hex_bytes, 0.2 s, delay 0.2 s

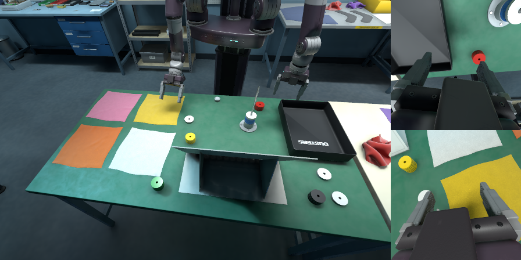R -158 597 738, -23 70 -68, -95 0 32, 94. L 410 533 669, -1 100 0, -91 0 42, 94. Base. Camera 1503, -3 76 65, 100 4 0

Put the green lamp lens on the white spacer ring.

80480380F8047F780400080E801805800800800000A686D18E1
